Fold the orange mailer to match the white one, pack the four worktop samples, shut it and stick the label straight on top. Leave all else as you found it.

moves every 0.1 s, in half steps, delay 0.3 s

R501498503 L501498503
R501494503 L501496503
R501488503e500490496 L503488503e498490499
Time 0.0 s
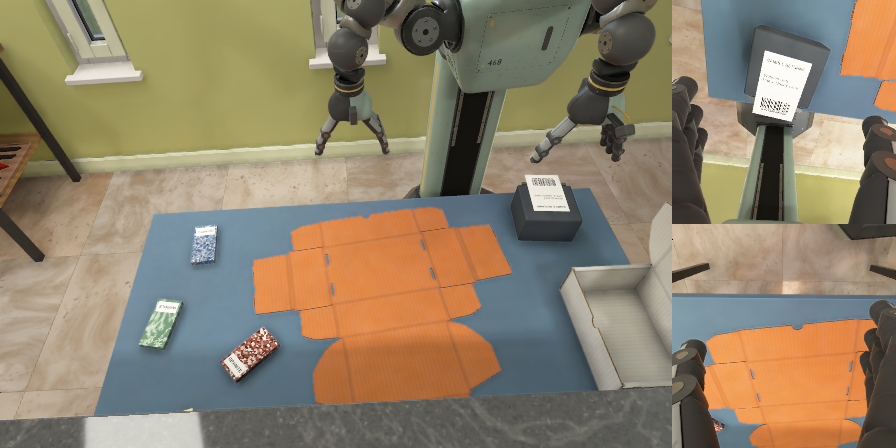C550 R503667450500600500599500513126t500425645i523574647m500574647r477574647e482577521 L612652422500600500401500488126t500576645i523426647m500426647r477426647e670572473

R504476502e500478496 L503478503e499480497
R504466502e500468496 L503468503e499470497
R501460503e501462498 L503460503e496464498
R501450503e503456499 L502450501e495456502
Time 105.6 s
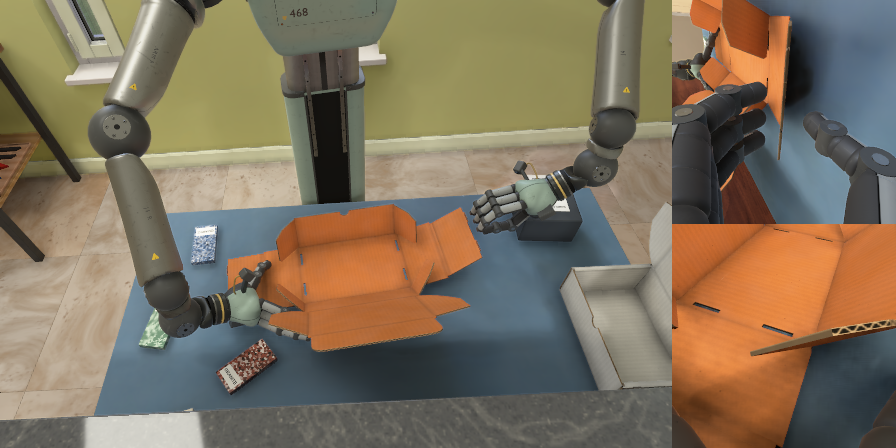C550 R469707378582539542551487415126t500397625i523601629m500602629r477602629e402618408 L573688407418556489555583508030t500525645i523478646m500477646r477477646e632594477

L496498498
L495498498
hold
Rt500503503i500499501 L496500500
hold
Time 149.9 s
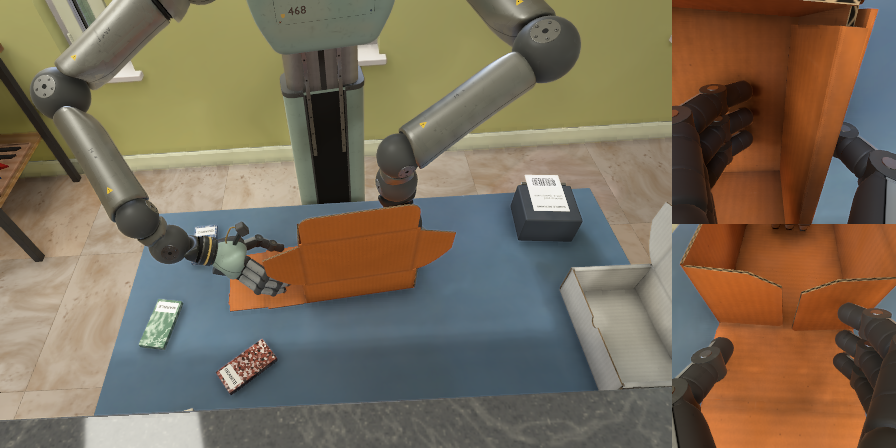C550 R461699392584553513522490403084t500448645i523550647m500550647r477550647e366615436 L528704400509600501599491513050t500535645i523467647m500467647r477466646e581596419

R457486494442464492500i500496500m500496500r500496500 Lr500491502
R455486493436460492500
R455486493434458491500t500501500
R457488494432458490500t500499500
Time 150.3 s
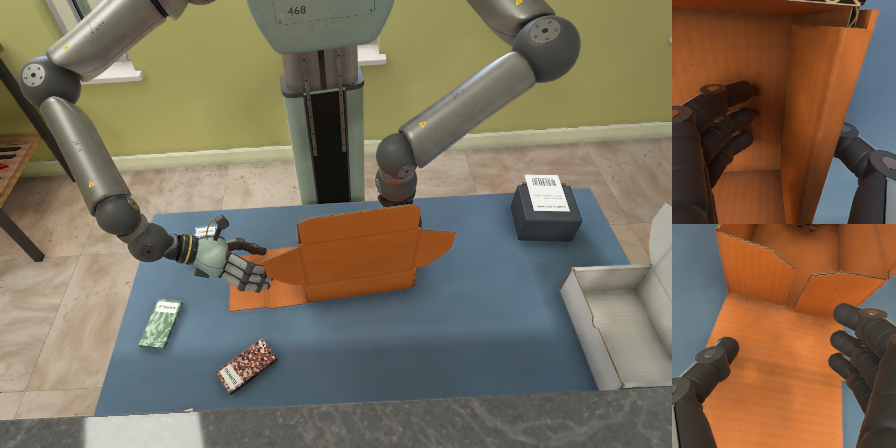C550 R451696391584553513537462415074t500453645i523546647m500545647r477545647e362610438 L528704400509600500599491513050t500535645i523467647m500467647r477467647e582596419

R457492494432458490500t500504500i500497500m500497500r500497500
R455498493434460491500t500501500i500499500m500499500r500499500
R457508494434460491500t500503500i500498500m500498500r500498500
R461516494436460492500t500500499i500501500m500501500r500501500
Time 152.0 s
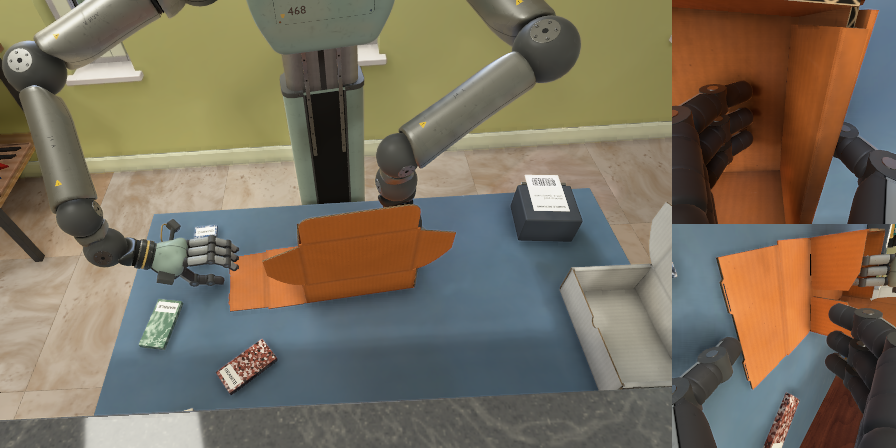C550 R433698389584553512552415507070t500455644i523543647m500543647r477543647e360604438 L528704400509600500599491513050t500535645i523467646m500467646r477466647e582596419

R503506499
R502500501t500499501
R502498501
hold
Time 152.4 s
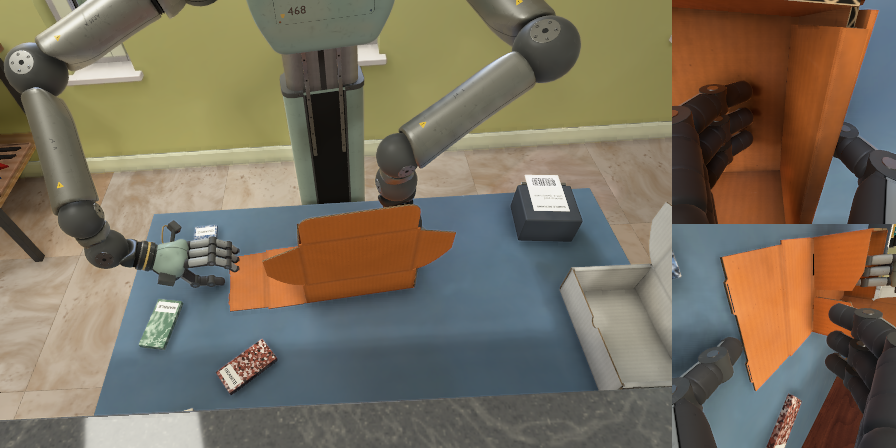C550 R433699389584553512552415507069t500457644i523543647m500543647r477543647e360605438 L528704400510600500599491513050t500535645i523467646m500467647r477466647e582596419

hold
Li500489502
Rt500498500
hold
R504500500
R508500501t500497500 Lr500494502
R511500500
R511500500
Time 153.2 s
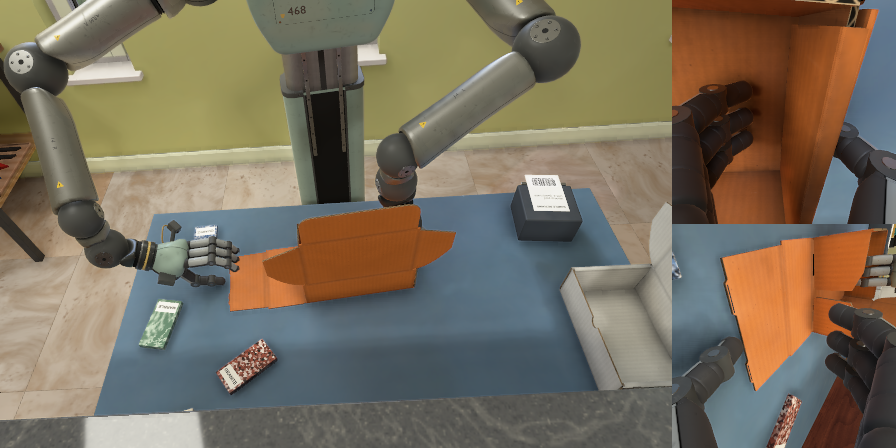C550 R433699389584553512553415507069t500456645i523543647m500543647r477543647e360605438 L528704400509600501599491513050t500535645i523467646m500467647r477466647e582596419

R510500502
R508500501 Lm500490502
R508502501
R511502500
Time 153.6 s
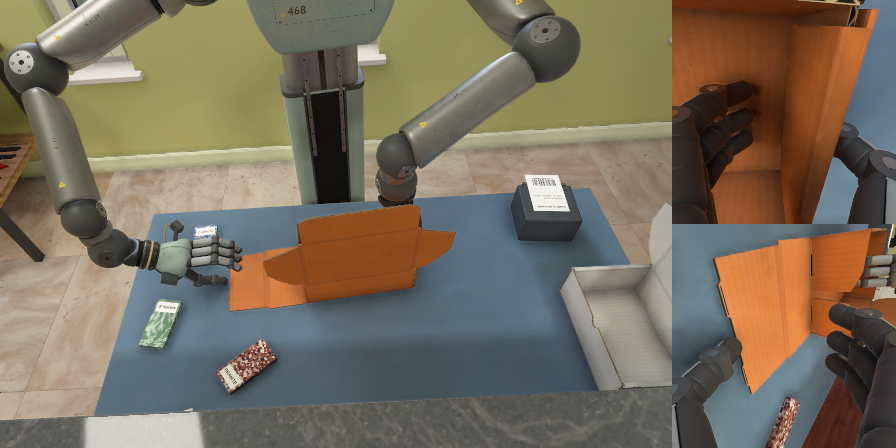C550 R435698389584553512553415507070t500456645i523543647m500543647r477543647e360605438 L528704400509600501599491513050t500535645i523467646m500467647r477466647e582596419

R511502500
R511500500
R503500499500500500500t500497500
R500500500
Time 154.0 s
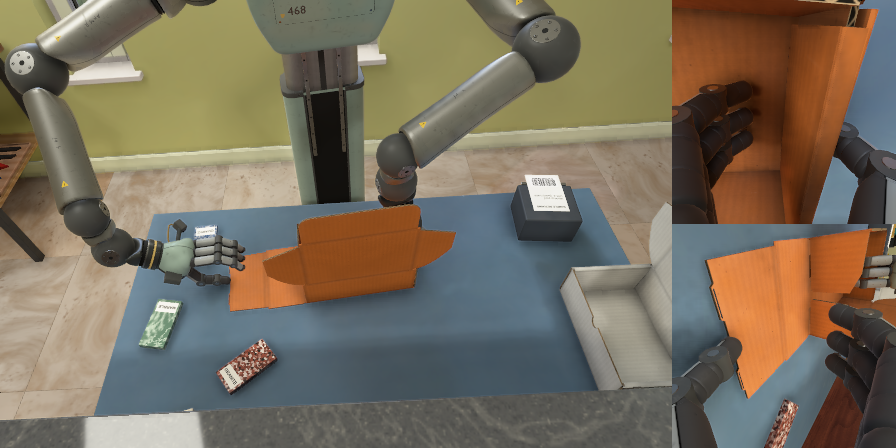C550 R436698389584553511553415507070t500456645i523543647m500543647r477543647e360605438 L528704400509600501599491513050t500535645i523467647m500467647r477466647e581596419

hold
hold
Lr500495502
hold
hold
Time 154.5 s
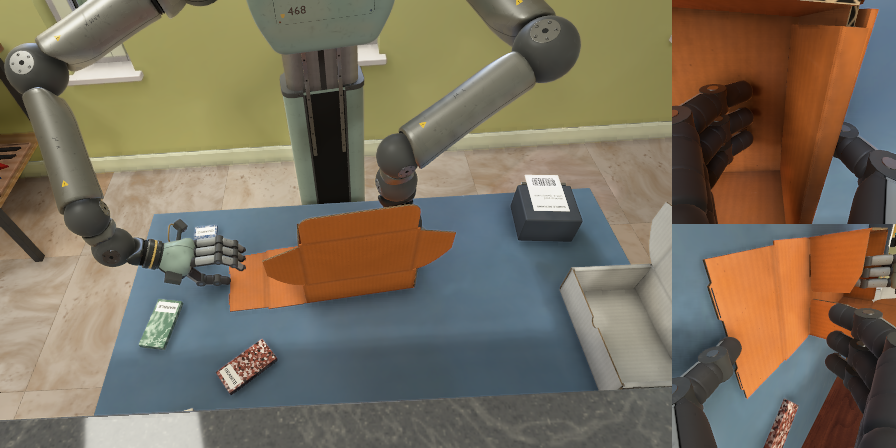C550 R436698389584553511553415507070t500455645i523543647m500543647r477543647e360605438 L528704400509600501599491513050t500535645i523467647m500467647r477467647e582596419

R506502501t500498500
R510502502
R512498503
R512492503
R513484501
R511478500t500501501
R513472501t500503501 Lm500489501
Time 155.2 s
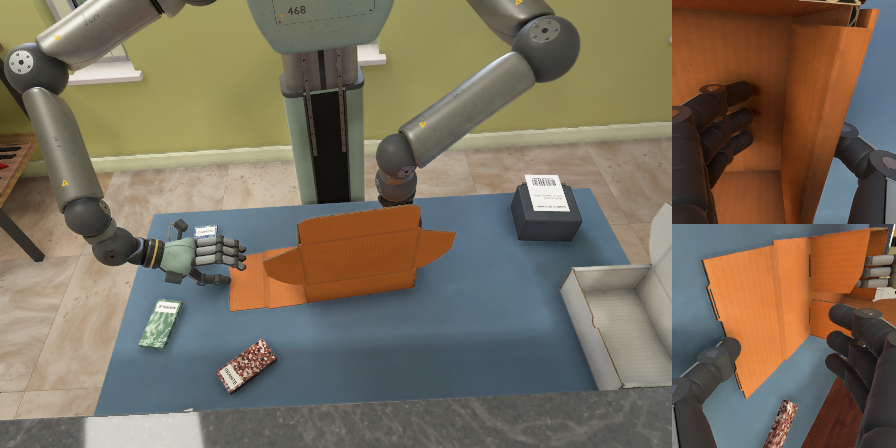C550 R437698389584554511553416507072t500454645i523543647m500543647r477543647e360605439 L528704400510600501599490513050t500535645i523467647m500467647r477467647e581596419

R517468501t500505501
R523466503t500507501
R527466503t500509500
R533466504t500511500
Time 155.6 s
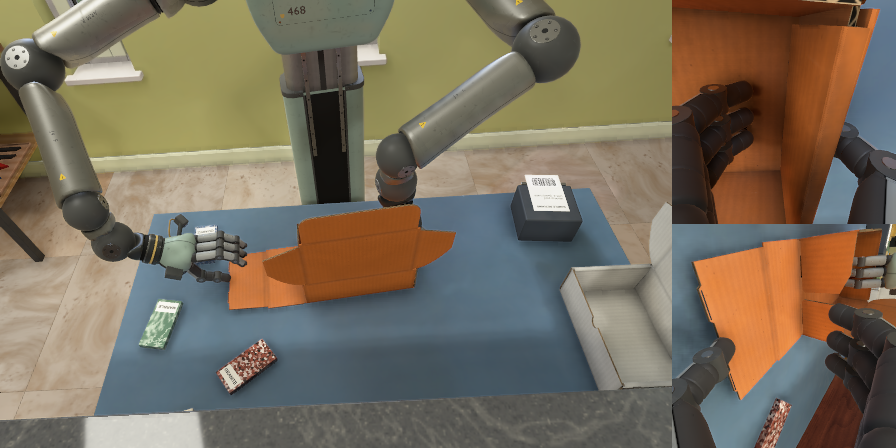C550 R438692389583554511554416507077t500449645i523543647m500543647r477543647e358602440 L528704400510600501599490513050t500535645i523467647m500467646r477467647e582596419

R540468504t500512500 Li500488502
R537478505t500512500
R529490504t500511500
Rt500507500
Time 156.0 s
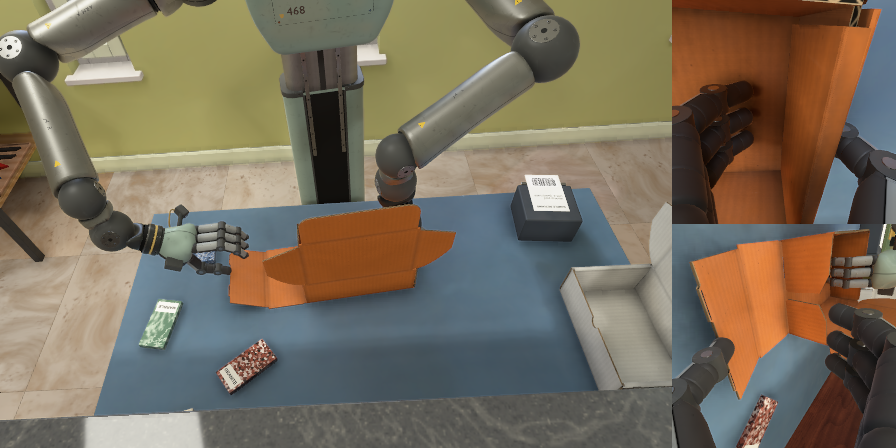C550 R441686390583555511555417507075t500450645i523543647m500543647r477543647e356599442 L528704400510600501599490513051t500535645i523467647m500467646r477467647e581596419

R513504501 Lm500490502
Rt500498501
R503502499t500495502 Li500488502
R488496497t500493502
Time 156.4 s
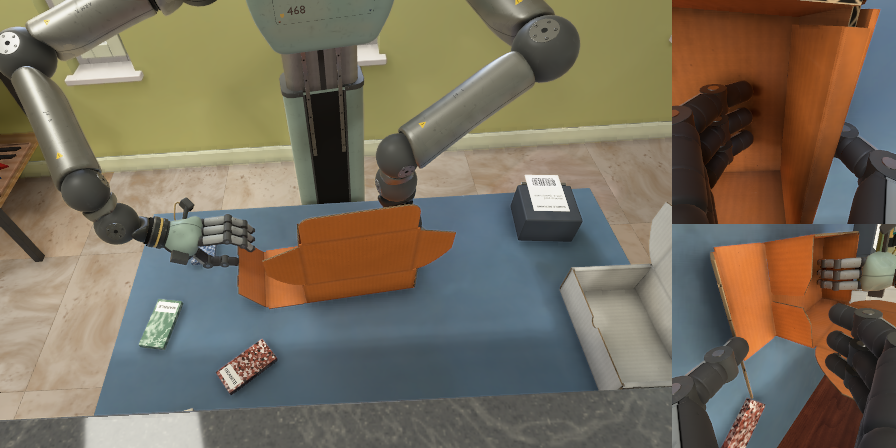C550 R444684390583555511554416507062t500464644i523543647m500543647r477543647e357599441 L528704400509600501599491513051t500535645i523467647m500466646r477467647e582596419

R471498496t500492502
R461522494t500494500 Lm500491502
R459548493
R472560494
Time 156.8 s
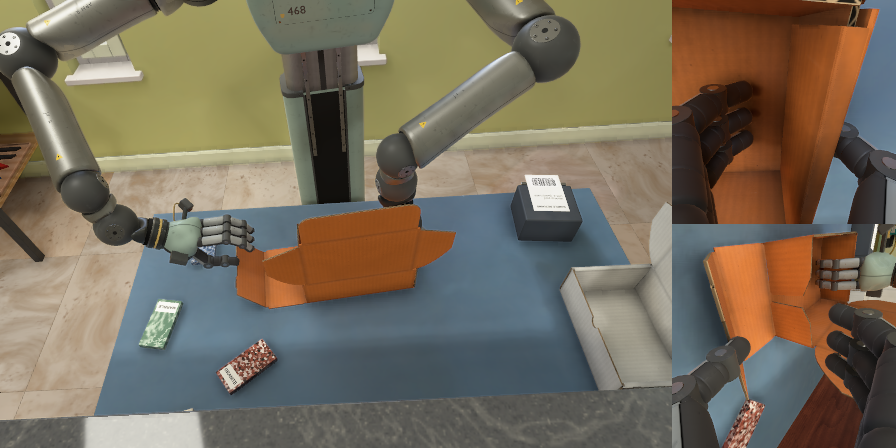C550 R442683390584554511553416507065t500460645i523543647m500543647r477543647e356599442 L528704400509600501599491513051t500535645i523467647m500466647r477467647e582596419

R484558497
R497544501
R508526501 Lr500496501
R517510501 L503526503
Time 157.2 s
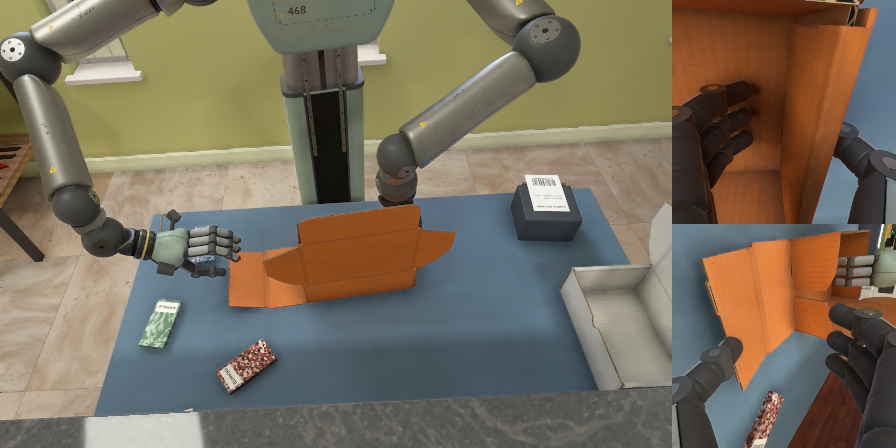C550 R435694389584553512552415507070t500456645i523543647m500543647r477543647e359604439 L528704400509600501599491513051t500535645i523467647m500466647r477467647e582596419

R525502502 Lm500492501
R533500504 Li500488501
R541496505
R546490505 Lm500492502
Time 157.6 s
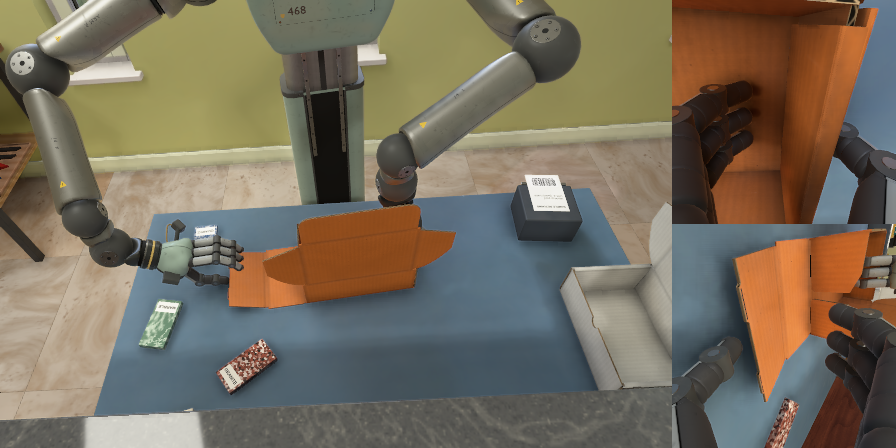C550 R436698389584553511553415507070t500456645i523543647m500543647r477543647e360606438 L528704400509600501599491513051t500535645i523467647m500466647r477467647e581596419

R546486505t500502500i500498500m500498500r500498500 Lr500496502
R541490507501498503500t500506500i500495500m500494500r500495500
R535492505499498506500t500500499i500491500m500491500r500491500e504494491 Li500487502
R529476504t500499500i500489500m500489500r500489500
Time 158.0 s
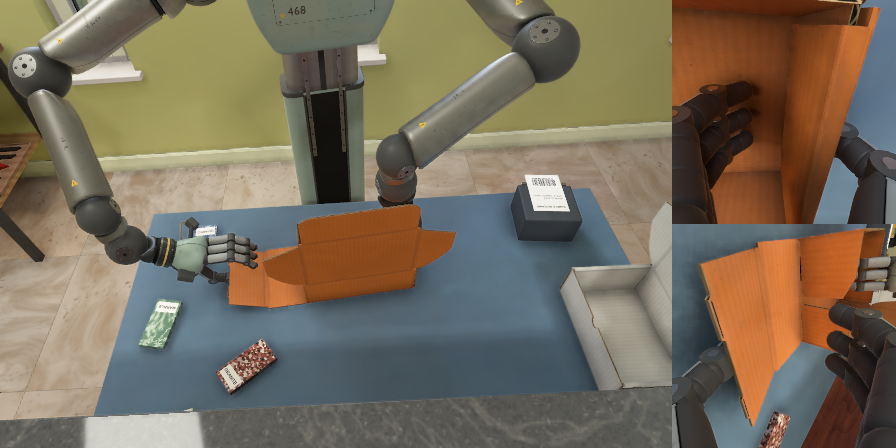C550 R445697390584553511553415507070t500456645i523543647m500543647r477543647e361607438 L528704400510600501599490513051t500535645i523467646m500466646r477467646e581596419

R525456502499500502500i500488500m500488500r500488500 Lm500492502
R527440503500500504500i500488500m500488500r500488500
R535432505499500508500t500505500i500500499m500501500r500500499 Lm500493502
R548434506499500508500t500514499i500500499m500500499r500500499
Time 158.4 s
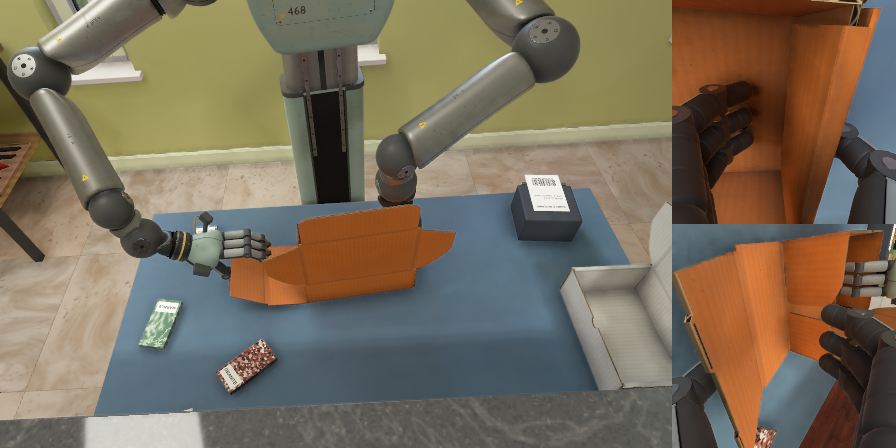C550 R452693391582556512555417508061t500455645i523534647m500534647r477534647e360605438 L528704400510600501599490513051t500535645i523467646m500467646r477467646e581596419

R558440508499500508500t500522497i500497498m500497498r500497498
R568446508500500504500t500516498i500497499m500496499r500497499
R575458509t500511498i500494499m500494499r500494499 Lm500493503
R575472509501500498500t500503500i500496500m500496500r500496500 Lr500496502
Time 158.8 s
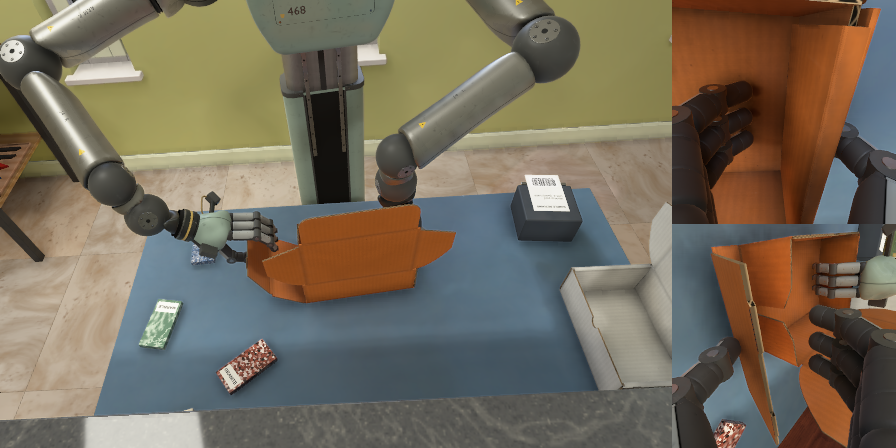C550 R460679392579560511560420508052t500459645i523529646m500529646r477529646e359600437 L528704400510600501599490513051t500535645i523467646m500466646r477467646e581596419

R574484511500500496500i500496501r500496501
R566500509501500494500t500502501i500497501m500497501r500497501e525518474
R551514507501498492500t500503500i500497500m500497500r500497500 Lm500493502
R513526499502500496500t500505500i500496500m500496500r500496500
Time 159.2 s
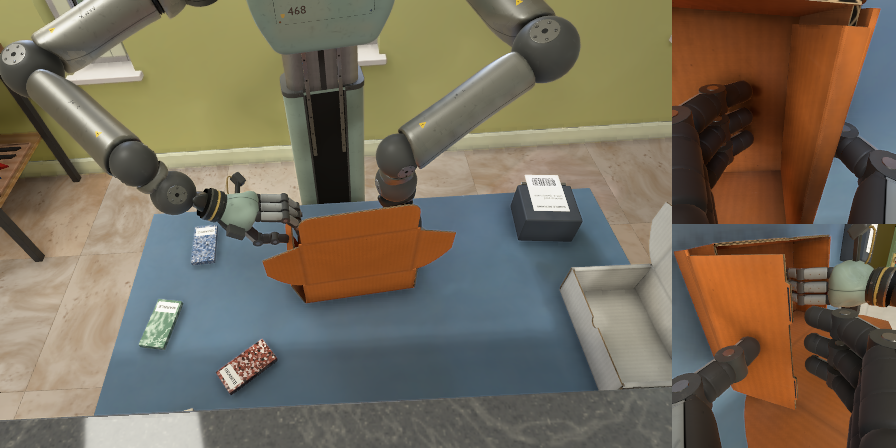C550 R475671394579561511560421508034t500471643i523523645m500523645r477523645e363603432 L528704400509600501599491513051t500535645i523466647m500467647r477467647e581596419

R481536498500500504500t500506499i500496499
R469540495497500516500t500506499 Li500489502
R475534498495500531500t500498502i500504501m500504501r500504501
R483520499494500548500
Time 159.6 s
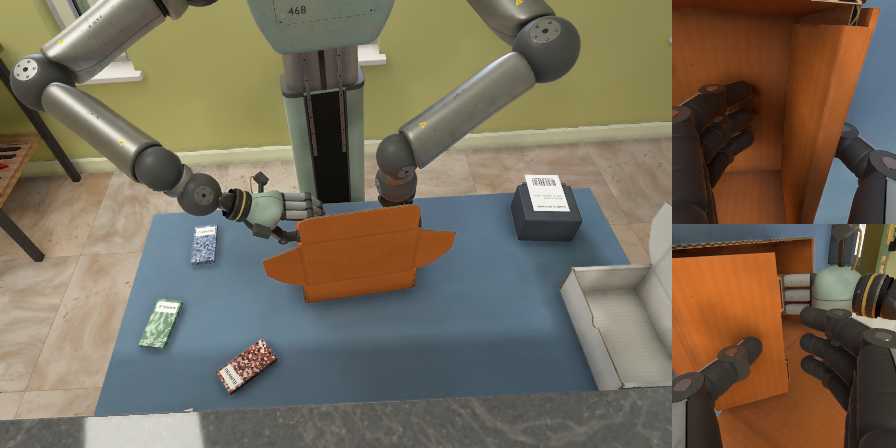C550 R482674395581558512558419508026t500476643i523520646m500520646r477520646e366606430 L528704400509600501599491513051t500535645i523466647m500467647r477467647e581596419

R487510499494500554500t500491504i500506501m500506501r500506501 L505528504r500495501
R495510498t500491502i500507500m500507500r500507500
R499516497501500503500t500490500i500509500m500509500r500511500
R500520500504500486500m500508500r500511500 Li500489501r500495501
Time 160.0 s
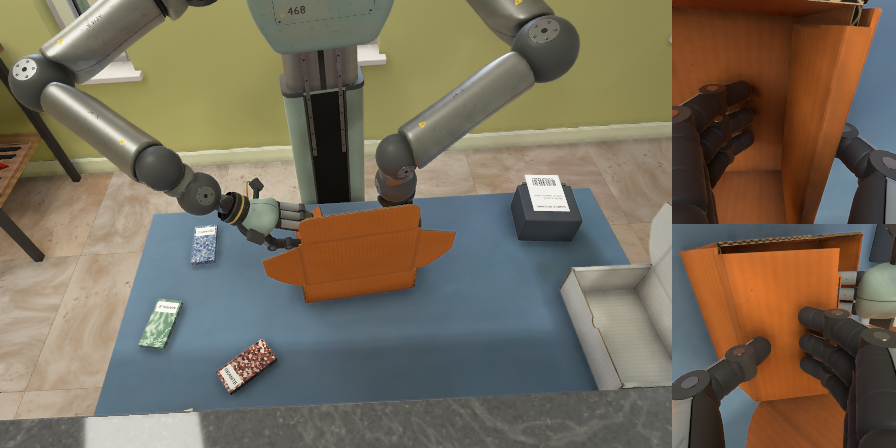C550 R476681395563577509577437511027t500477644i523522646m500522646r477522647e370604424 L528704400509600501599490513050t500535645i523466647m500467647r477467647e581596419

R500518500503500484500i500505500r500510500
R503518499501500483500t500498500 Li500490501
R506518501501500487500t500498500i500502500m500502500
R508516501499500506500t500499500m500502500r500499500
